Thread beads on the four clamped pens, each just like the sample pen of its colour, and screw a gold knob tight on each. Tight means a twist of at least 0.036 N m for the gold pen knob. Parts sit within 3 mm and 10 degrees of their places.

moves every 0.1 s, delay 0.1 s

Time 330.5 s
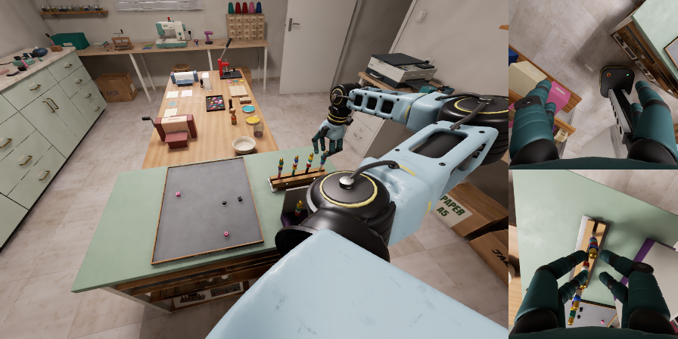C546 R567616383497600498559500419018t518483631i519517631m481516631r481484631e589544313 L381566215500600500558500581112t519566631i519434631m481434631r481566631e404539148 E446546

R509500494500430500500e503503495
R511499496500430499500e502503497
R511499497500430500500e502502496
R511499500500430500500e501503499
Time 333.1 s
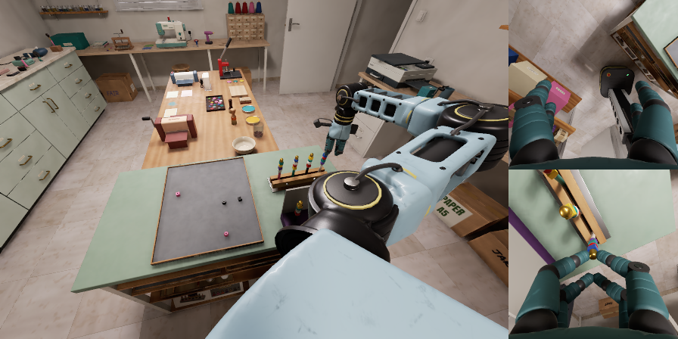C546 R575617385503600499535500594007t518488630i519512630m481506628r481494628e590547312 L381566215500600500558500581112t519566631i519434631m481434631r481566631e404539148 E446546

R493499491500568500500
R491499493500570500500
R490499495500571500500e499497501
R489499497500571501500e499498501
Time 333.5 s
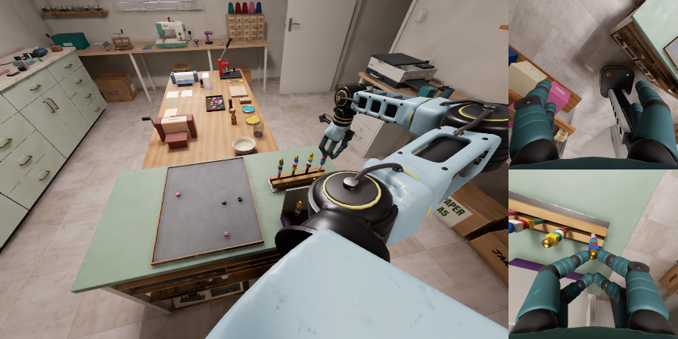C546 R572617382502600497592500540007t518489630i519512631m481506628r481494628e590546311 L381566215500600500558500581112t519566631i519434631m481434631r481566631e404539148 E446546

R489499500500570501500e499499501
R490499502500570500500e498498503
R491499504500570500500e497498505
R492499506500571500500e497497504
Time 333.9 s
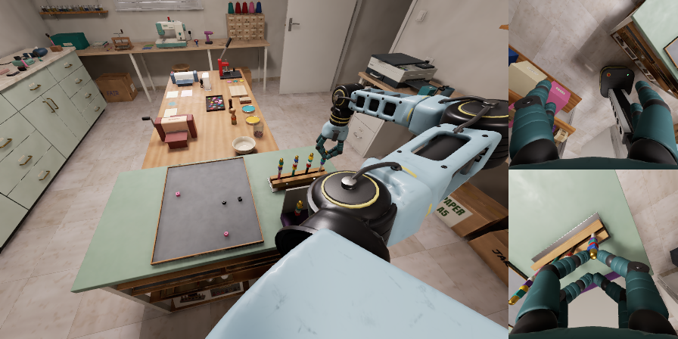C546 R568616382498600497590500457007t518489630i519512631m481506628r481494628e590545312 L381566215500600500558500581112t519566631i519434631m481434631r481566631e404539148 E446546

R493499508500571500500e496497506
R496499509500571500500e496497506
R498500509501570500500e496497506
R500499509501570500500e496497506
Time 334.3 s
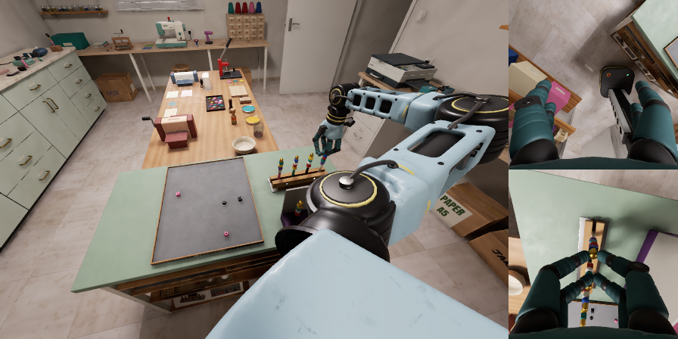C546 R566617385497600499527500404007t518489630i519512631m481506628r481494628e588544314 L381566215500600500558500581112t519566631i519434631m481434631r481566631e404539148 E446546

R502499509500570501500e496497506
R505499509500571501500e497498504
R507499508500571500500
R509499506500570500500
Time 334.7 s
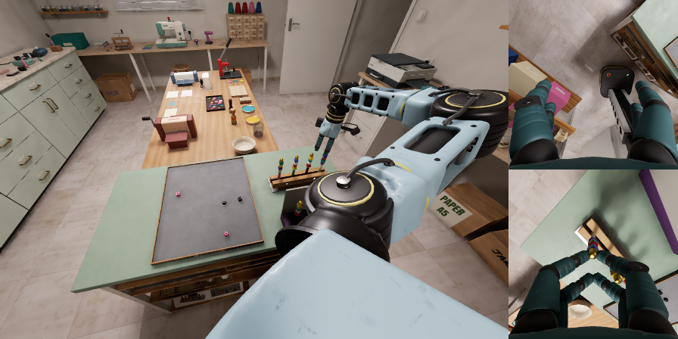C546 R567617389497600502445500417007t518488630i519512631m481506628r481494628e587543316 L381566215500600500558500581112t519566631i519434631m481434631r481566631e404539148 E446546

R510499504501570500500
R511499501501570500500e499495500
R511500499500571500500e499496500
R511500497500570500500e499496500
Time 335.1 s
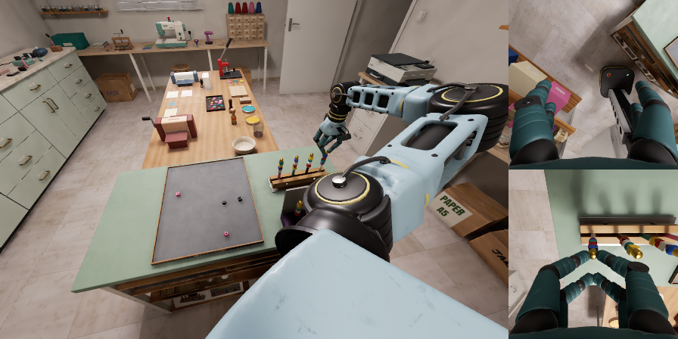C546 R570617391500600504401500487007t518488630i519512631m481506628r481494628e586541316 L381566215500600500558500581112t519566631i519434631m481434631r481566631e404539148 E446546

R510499495500565500500e499493499
R508499494500558500500e500494497
R506499494500547500500
R504499495500535500500
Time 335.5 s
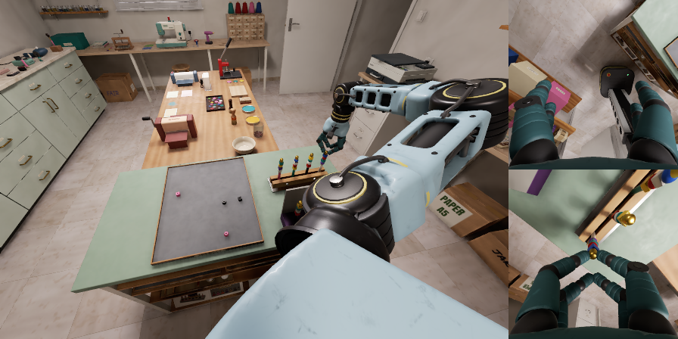C546 R573616390502600503421500562007t518488630i519512631m481506628r481494628e586539316 L381566215500600500558500581112t519566631i519434631m481434631r481566631e404539148 E446546

R502499496500521500500
hold
hold
Ri500486494
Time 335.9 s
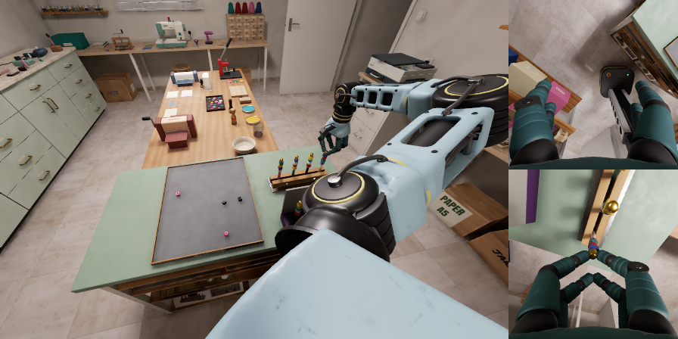C546 R574616389503600502445500584007t518488630i519512631m481506628r481494628e586538316 L381566215500600500558500581112t519566631i519434631m481434631r481566631e404539148 E446546

hold
Rt500506498i500490495m500495497r500505498
R500500499501499500500t500502499i500497498m500498499r500502499
R500500500501496500500t500499500i500501500m500501500r500499500
R499499501500488500500t500497500i500503500m500503500r500497500
R498499502500479500500t500497500i500503500m500503500r500497500
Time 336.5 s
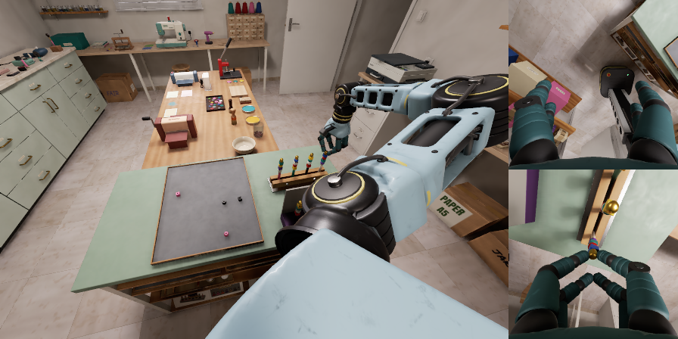C546 R574617389503600503443500582010t518487630i519513630m481507629r481492628e586538316 L381566215500600500558500581112t519566631i519434631m481434631r481566631e404539148 E446546

R497499503500466500500
R495499503500454500500m500503500e501507502
R493499502500443500500i500502500m500505501r500496501e502509501
R491499502500436500500t500499501m500506502r500495502e502509500
